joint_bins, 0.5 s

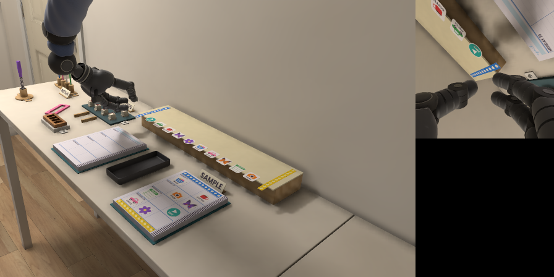R joints 101 12 -126 111 -50 -53 38, 827 72 68, 78 13 -62, -55 62 -56, 20, tips 0 -22 176, 15 20 178, -15 20 178. Torso joints 788. Camera 380 -1062 530, 51 74 -44, 84 -55 5

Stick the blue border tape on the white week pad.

114 134 133 123 140 111 104 33 128 128 128 128 128 128 128 128 128 128
